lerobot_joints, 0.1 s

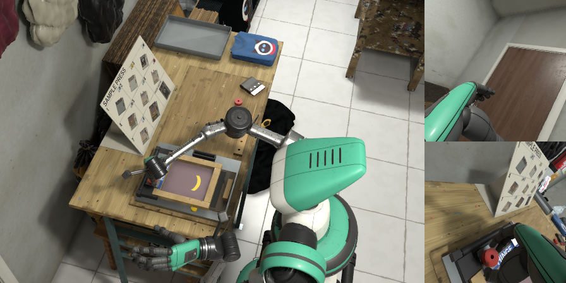R joints 112 13 -105 70 75 -100 112, 607 -89 92, -5 1 -100, 50 -86 -3, 37, tips 14 20 124, 24 72 126, 6 72 125, -10 42 56, -22 42 51. L joints 57 14 8 144 -11 -93 67, 450 326 457, 99 -12 -9, -15 -89 -44, 96, tips 15 12 123, 21 -106 124, 4 -106 125, -13 -107 122, -28 -104 102. Torso joints 221. Base. Camera 166 878 1640, 14 -61 -78, -96 -26 4
{"right_j1.pos": 112.2, "right_j2.pos": 12.7, "right_j3.pos": -104.8, "right_j4.pos": 69.6, "right_j5.pos": 75.4, "right_j6.pos": -100.1, "right_j7.pos": 112.1, "right_grip.pos": 38, "right_thumb_x.pos": 14.4, "right_thumb_y.pos": 20.0, "right_thumb_z.pos": 124.4, "right_index_x.pos": 24.0, "right_index_y.pos": 72.0, "right_index_z.pos": 125.7, "right_middle_x.pos": 6.1, "right_middle_y.pos": 71.5, "right_middle_z.pos": 125.1, "right_ring_x.pos": -9.9, "right_ring_y.pos": 41.7, "right_ring_z.pos": 56.3, "right_little_x.pos": -22.1, "right_little_y.pos": 41.8, "right_little_z.pos": 50.7, "left_j1.pos": 56.7, "left_j2.pos": 14.0, "left_j3.pos": 7.8, "left_j4.pos": 144.2, "left_j5.pos": -11.1, "left_j6.pos": -92.9, "left_j7.pos": 66.7, "left_grip.pos": 100, "left_thumb_x.pos": 15.0, "left_thumb_y.pos": 12.0, "left_thumb_z.pos": 123.1, "left_index_x.pos": 21.1, "left_index_y.pos": -105.6, "left_index_z.pos": 124.2, "left_middle_x.pos": 4.0, "left_middle_y.pos": -106.2, "left_middle_z.pos": 125.3, "left_ring_x.pos": -12.6, "left_ring_y.pos": -106.9, "left_ring_z.pos": 121.5, "left_little_x.pos": -28.1, "left_little_y.pos": -104.4, "left_little_z.pos": 102.2, "t1.pos": 221.3, "forward.pos": 0.0, "left.pos": 0.0, "turn_left.pos": 0.0}

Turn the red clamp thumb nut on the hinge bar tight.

{"right_j1.pos": 113.7, "right_j2.pos": 23.2, "right_j3.pos": -104.5, "right_j4.pos": 84.3, "right_j5.pos": 70.6, "right_j6.pos": -86.3, "right_j7.pos": 94.4, "right_grip.pos": 47, "right_thumb_x.pos": 14.6, "right_thumb_y.pos": 16.5, "right_thumb_z.pos": 124.3, "right_index_x.pos": 24.0, "right_index_y.pos": 78.0, "right_index_z.pos": 125.7, "right_middle_x.pos": 6.0, "right_middle_y.pos": 77.2, "right_middle_z.pos": 124.5, "right_ring_x.pos": -9.9, "right_ring_y.pos": 40.3, "right_ring_z.pos": 61.9, "right_little_x.pos": -22.1, "right_little_y.pos": 39.8, "right_little_z.pos": 54.7, "left_j1.pos": 56.5, "left_j2.pos": 14.0, "left_j3.pos": 7.8, "left_j4.pos": 144.3, "left_j5.pos": -11.2, "left_j6.pos": -92.9, "left_j7.pos": 66.7, "left_grip.pos": 100, "left_thumb_x.pos": 15.0, "left_thumb_y.pos": 11.9, "left_thumb_z.pos": 123.1, "left_index_x.pos": 21.1, "left_index_y.pos": -105.6, "left_index_z.pos": 124.2, "left_middle_x.pos": 4.0, "left_middle_y.pos": -106.2, "left_middle_z.pos": 125.3, "left_ring_x.pos": -12.6, "left_ring_y.pos": -106.9, "left_ring_z.pos": 121.5, "left_little_x.pos": -28.1, "left_little_y.pos": -104.4, "left_little_z.pos": 102.2, "t1.pos": 222.0, "forward.pos": 0.0, "left.pos": -0.1, "turn_left.pos": 0.0}
